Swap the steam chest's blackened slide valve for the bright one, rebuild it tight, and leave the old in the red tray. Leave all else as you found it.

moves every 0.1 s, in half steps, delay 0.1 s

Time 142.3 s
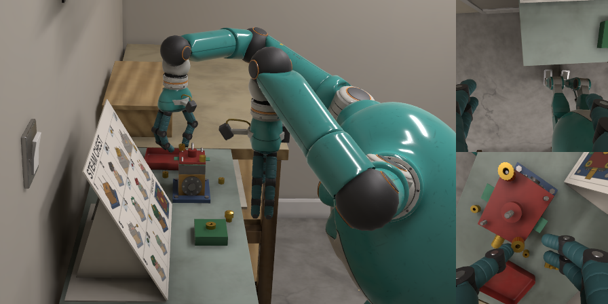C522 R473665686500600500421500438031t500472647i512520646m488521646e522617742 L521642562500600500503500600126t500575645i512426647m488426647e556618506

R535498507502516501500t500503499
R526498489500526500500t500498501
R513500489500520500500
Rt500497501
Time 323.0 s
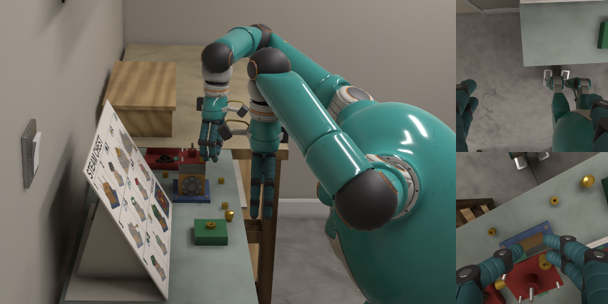C522 R498666675499600499466499406025t500481645i512521647m488526648e525615744 L521642562500600500503500600126t500575645i512426647m488426647e557618506

R465502510m500490498
R470502493m500487497
R481502472t500499500m500486497e479492468
R491500475
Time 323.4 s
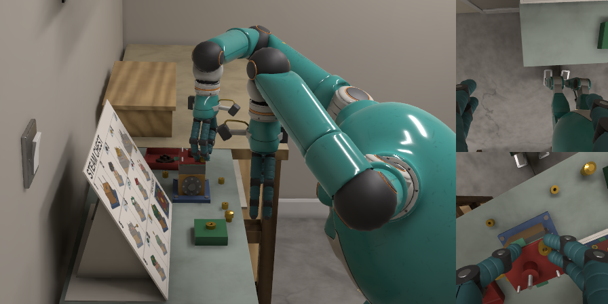C522 R493666675500600499466500406026t500479646i512521646m488524647e523616743 L520642562500600500503500600126t500575645i512426647m488426647e556618506

Rm500500501
Rm500504501
hold
hold
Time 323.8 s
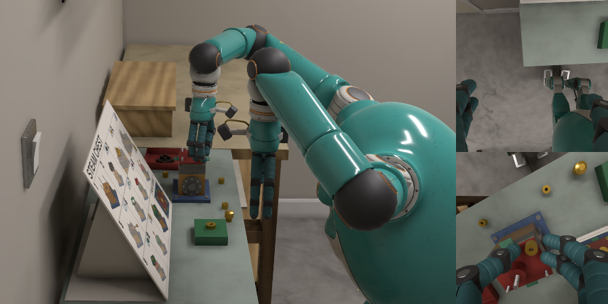C522 R492666672500600500466500406025t500478646i512521646m488518646e521614740 L521642562500600500503500600126t500575645i512426647m488426647e556618506

hold
R488500501
R476500498
R476502485
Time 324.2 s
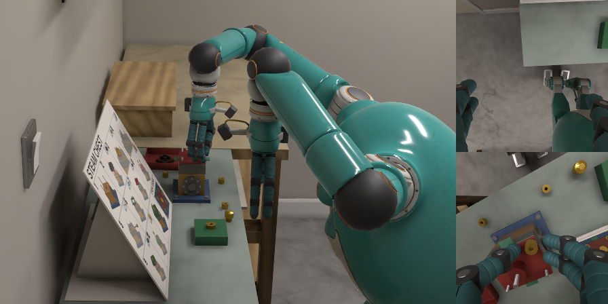C522 R491666672500600500466500406026t500478646i512521646m488521647e521615740 L521642562500600500503500600126t500575645i512426647m488426647e556618506

R485502474
R503500477
R521498482
R535500482t500505499
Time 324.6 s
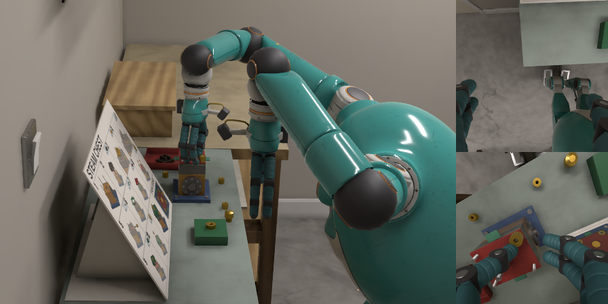C522 R487666669500600500466500406030t500474646i512521646m488521647e518615736 L520642562500600500503500600126t500575645i512426647m488426647e556618506

R544500485t500508498
R550498516t500512497
R546498554t500511497e545496559
R519500553t500502500
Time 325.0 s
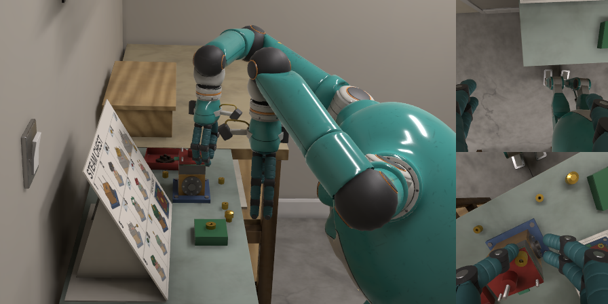C522 R495666669500600500466500406026t500478645i512521646m488521647e520614739 L521642561500600500503500600126t500575645i512426647m488426647e557618506

R487500527t500498501
R472502514m500495499
R462502511m500492498
R467504494m500487497
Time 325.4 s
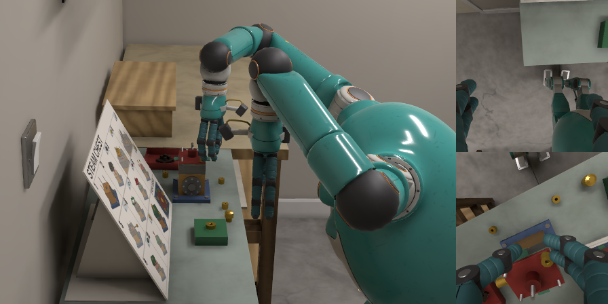C522 R497666675500600499467499406029t500479645i512521646m488530648e525615745 L521642561499600500503500600126t500575645i512426647m488426647e557618506

R480502471502494501500m500486497
R495500475502458501500
R508500493500426500500m500500501e496506498
R508502502498446499500m500503501
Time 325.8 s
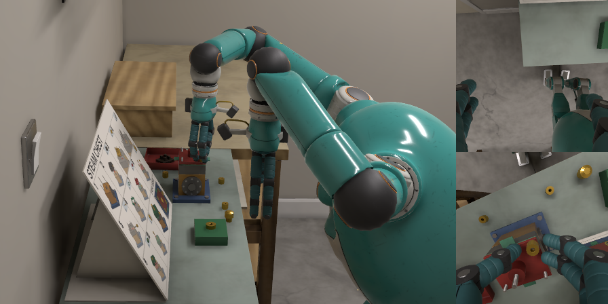C522 R492666672500600500480500402024t500478645i512521646m488517645e521616740 L521642562500600500503500600126t500575645i512426647m488426647e556618506

R504500502m500504501
R502500501500498500500
R500500500
Rt500504500i500496500m500496500
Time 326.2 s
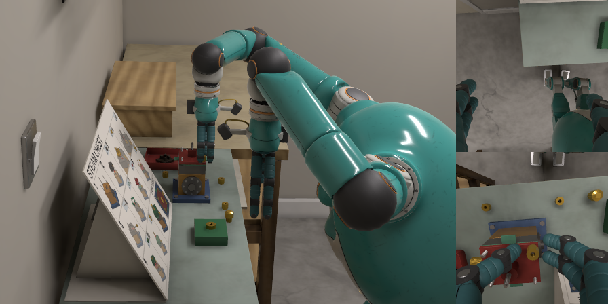C522 R493666672500600500504500400025t500478645i512521646m488520646e521616741 L521642562500600500503500600126t500575645i512426647m488426647e556618506

R500500500500500500500t500505500i500495500m500495500
Rt500505500m500495500
Rt500505500i500495500m500495500
Rt500505500i500495500m500495500
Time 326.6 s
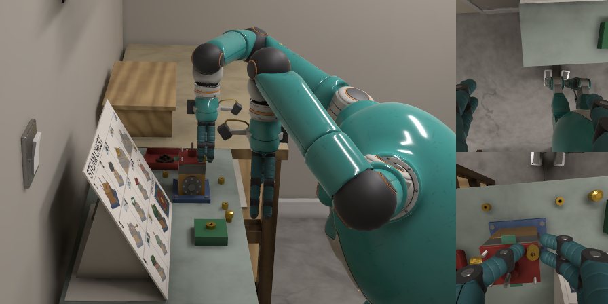C522 R493666672500600500504500400017t500483645i512517646m488517647e521616741 L521642562500600500503500600126t500575645i512426647m488426647e556618506

Rt500505500i500495500m500495500
Rt500501500i500499500m500499500
Rt500509495i500494497m500492496
Rt500519490i500487494m500484493
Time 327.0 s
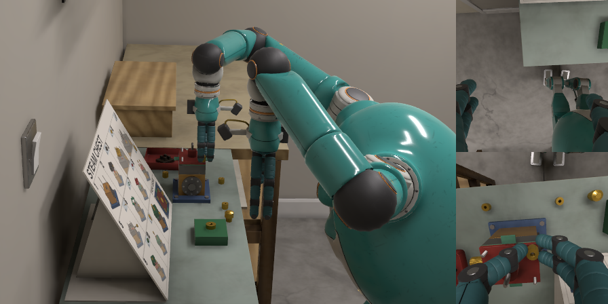C522 R493666672500600500504500400010t500486646i512512647m488514647e521616741 L521642562500600500503500600126t500575645i512426647m488426647e556618506

Rt500523487i500484492m500481491
Rt500522488i500487494m500479491
Rt500522488m500477490
R499500497500506500500m500477489
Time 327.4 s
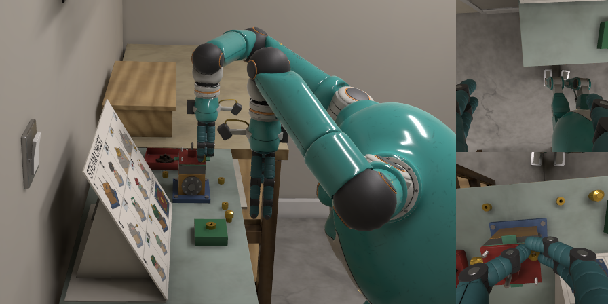C522 R493666673500600500504500400000t500490644i512499640m488514647e521616741 L521642562500600500503500600126t500575645i512426647m488426647e556618506

R500500496500540500500t500521489
R499500493500576500500t500520489i500497499m500477490
R499500493500592500500e504482493
R497500494502596501500t500519490i500498499m500478490
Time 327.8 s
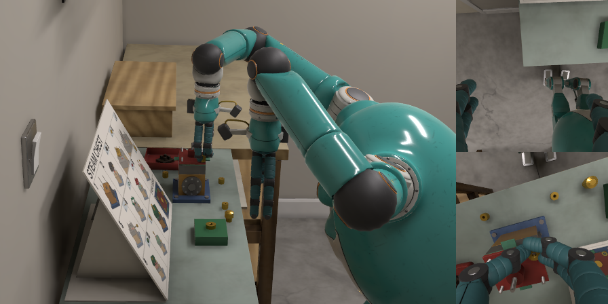C522 R493666672500600500475500403000t500490644i512498640m488514647e521616741 L521642562500600500503500600126t500575645i512426647m488426647e556618506

R497500494502596501500t500518491i500499500
R496500495500590500500m500479491
R496500498500556500500
R496500503500522500500t500516492
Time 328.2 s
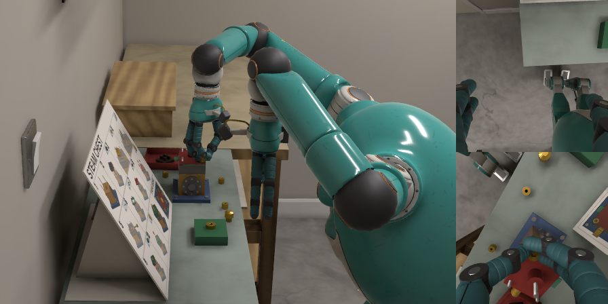C522 R493666671500600500419500442000t500491644i512499641m488514647e522612739 L521642561500600500503500600126t500575645i512426647m488426647e556618506

Rt500515493i500499500
Rt500513494m500480491
Rt500510496i500499500m500485494
R498502504502500501500t500504499i500499500m500495499
Rt500499500i500501500m500501500
